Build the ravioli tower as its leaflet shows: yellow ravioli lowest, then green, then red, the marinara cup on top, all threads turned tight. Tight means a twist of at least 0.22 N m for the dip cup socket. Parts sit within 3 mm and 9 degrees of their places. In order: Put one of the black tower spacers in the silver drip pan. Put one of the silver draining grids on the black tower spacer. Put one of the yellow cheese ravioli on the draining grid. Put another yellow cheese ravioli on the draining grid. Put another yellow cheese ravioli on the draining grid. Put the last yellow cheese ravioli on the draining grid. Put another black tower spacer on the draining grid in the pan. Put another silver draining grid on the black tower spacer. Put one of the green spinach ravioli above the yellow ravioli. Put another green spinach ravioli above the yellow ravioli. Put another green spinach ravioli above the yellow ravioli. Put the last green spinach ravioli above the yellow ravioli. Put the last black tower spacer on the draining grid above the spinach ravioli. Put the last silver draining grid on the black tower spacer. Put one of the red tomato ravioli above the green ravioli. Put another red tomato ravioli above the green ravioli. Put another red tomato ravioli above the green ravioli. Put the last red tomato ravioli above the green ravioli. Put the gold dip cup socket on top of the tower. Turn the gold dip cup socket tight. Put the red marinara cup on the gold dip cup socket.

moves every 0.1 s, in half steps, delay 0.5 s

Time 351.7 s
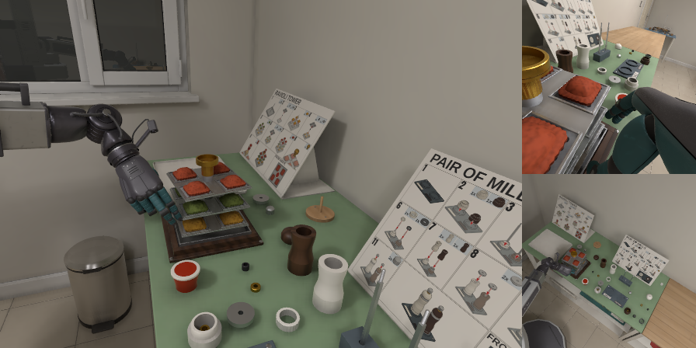C523 R453589405538590521548500413066t515507622i523587623m506588623r491532579l482532570e398543402

R499500496
R495500494i503505499
R493500496
R493500496
R493500496i499499500
R493500494i498498501
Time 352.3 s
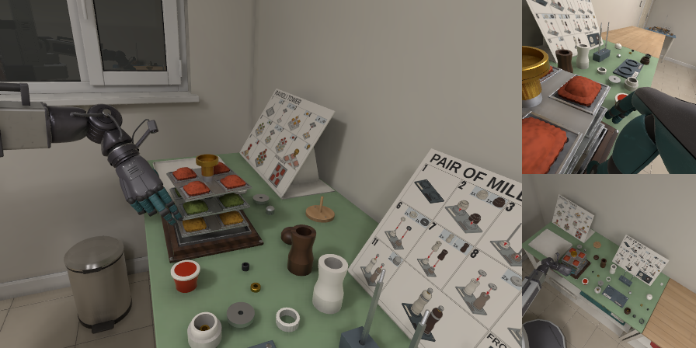C523 R453589405538590521548500412065t515507622i523586623m506588623r491532579l482532570e398543402

Ri498497501
R501500498
hold
R501500498
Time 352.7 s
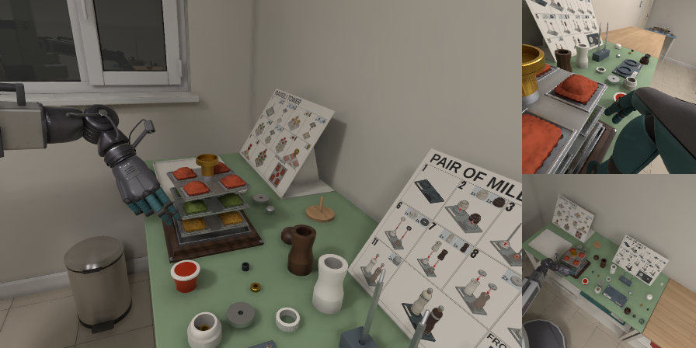C523 R451589404538590521549500413068t515507622i526591622m506588623r491532579l482532570e396543401

hold
R499496502499500502500
R494490513496498505500
R485480531493496510500
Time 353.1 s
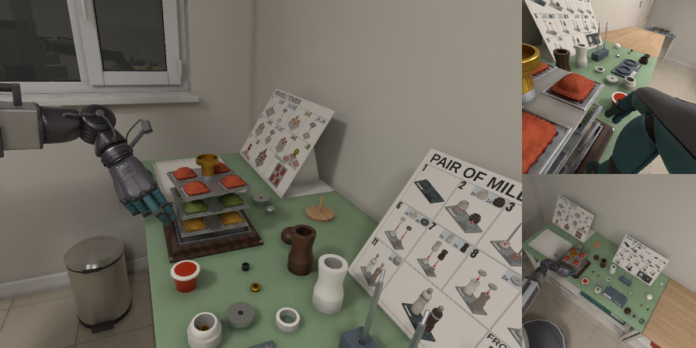C523 R450589404538590521549500413066t515507622i524588623m506588623r491532579l482532570e395543401

R474464555489496516500
R466452575487494523500
R461446591483492530500
R464452587480492534500
R474468569480492534500
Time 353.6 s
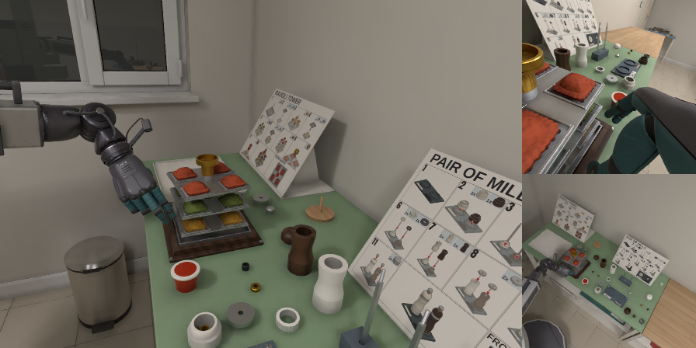C523 R449588405537591521549500413066t515507622i524588623m506588623r491532579l482532570e395541402

R487486546484492527500
R500506523491494516500
R506514508496498507500
R504510499499500504500
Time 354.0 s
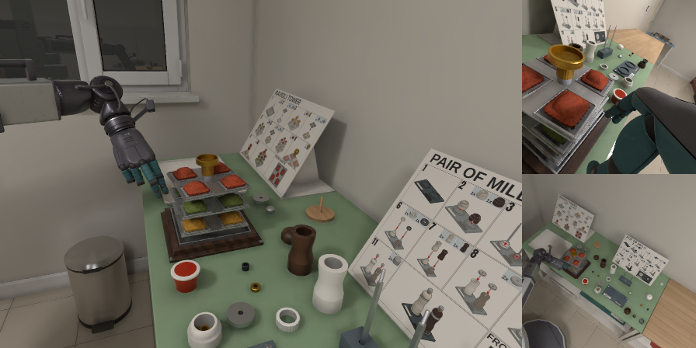C523 R441579420521597512553499415066t515507622i524588623m506588623r491532579l482532570e396531419

R502502499
hold
hold
R502500499
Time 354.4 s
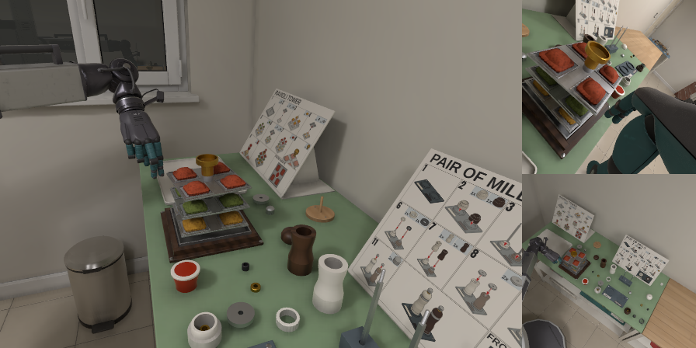C523 R437576431502600500557499418066t515507622i524588623m506588623r491532579l482532570e400526433

R506500502
R510498503
R510498503
R508500502
R506500502
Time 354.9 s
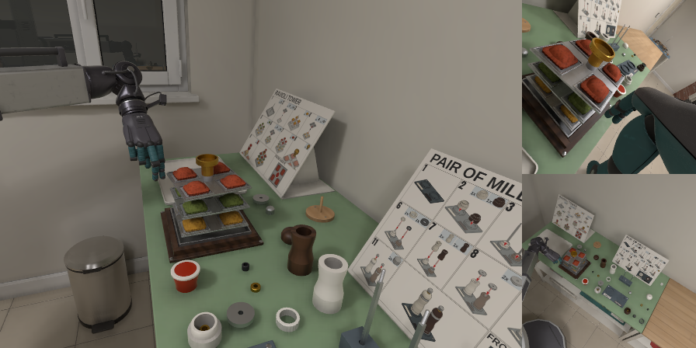C523 R437577431500600500557500418066t515507622i524588623m506588623r491532579l482532570e401527434

R504500501501498498500
R504500501i500501500
R504500501
R504500501i501501500
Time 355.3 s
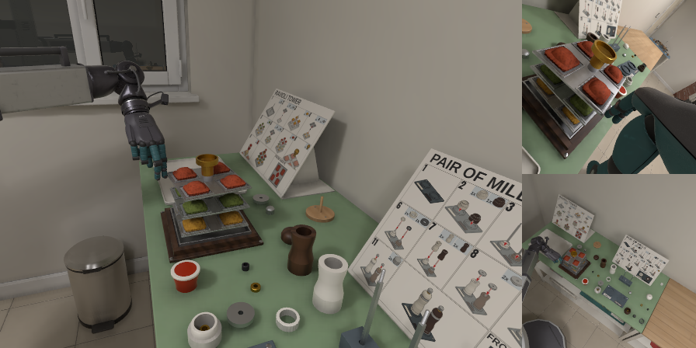C523 R438577432500600500557500418066t515507622i524588623m506588623r491532579l482532570e402527435

R504500501
R504500501
R504500501i502501499
R504500501
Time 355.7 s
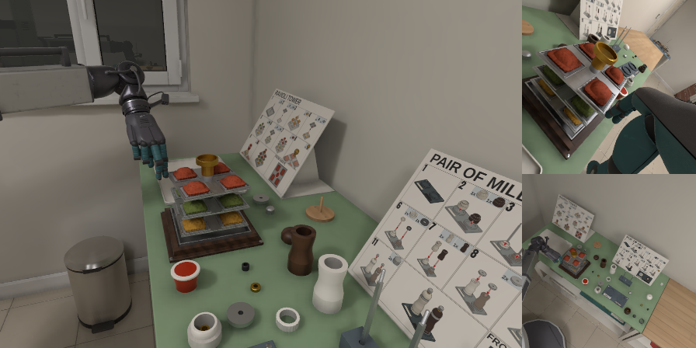C523 R439577433501600500558499418066t515507622i523588623m506588623r491532579l482532570e402527435

R503500503i503501499
Ri503500499
R504498501i503500499
R506498502
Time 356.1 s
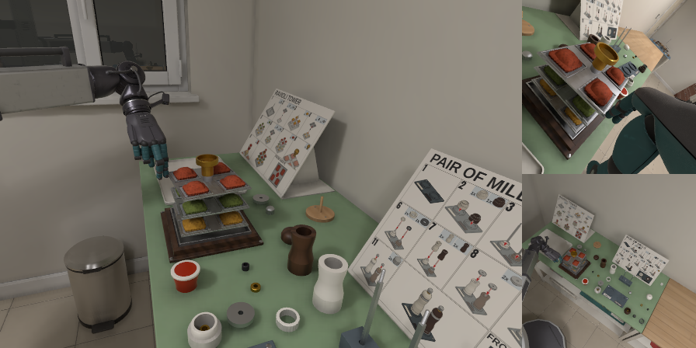C523 R439577433501600500558499418066t515507622i522588623m506588623r491532579l482532570e403527436

R506500502
R504500501
R504500501
R506500502i503501501
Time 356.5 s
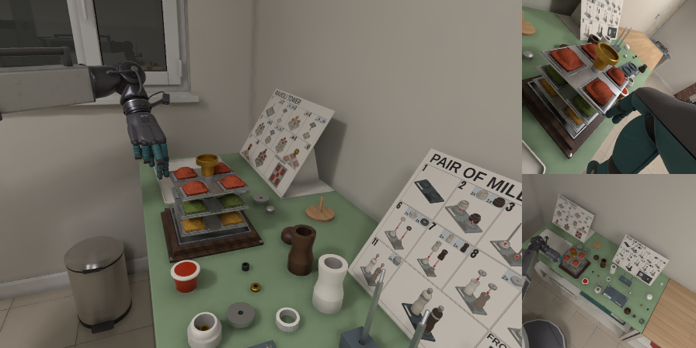C523 R439577434501600500558499418066t515507622i523588623m506588623r491532579l482532570e403527436

R505500504
hold
hold
hold
